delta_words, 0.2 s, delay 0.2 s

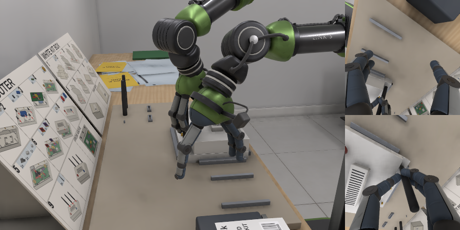R 35 334 737, -10 99 -8, -76 -13 -64, 4, tips 0 -11 144, 12 5 144, -12 15 147. L 70 327 557, 0 100 0, -86 0 -52, 122, tips 0 70 145, 12 -69 146, -12 -69 146. Base. Camera 435, -1 38 93, 100 1 0

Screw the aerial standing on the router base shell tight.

R left 1 tipaway 0 open 27t500489501i500522501m500512499 L right 0 tipaway 0 close 1t500500500i500500501m500500500 B500500500
